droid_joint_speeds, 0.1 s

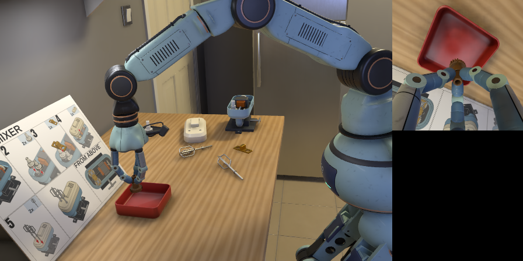R joints -17 47 66 -3 59 -61, 591 188 90, 0 0 -100, 18 98 0, 8, tips 0 -12 146, 10 6 147, -11 6 147. Torso joints 272. Base. Camera 327 1018 550, 10 -92 -37, -99 -8 -7

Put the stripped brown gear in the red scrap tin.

[0.01, 0.12, 0.09, -0.01, -0.21, 0.00, 1.00, 0.000, 0.000, 0.000, 0.000, 0.000, 0.000, 0.000, 0.000, 0.000, 0.000, 0.000, 0.000, 0.00]
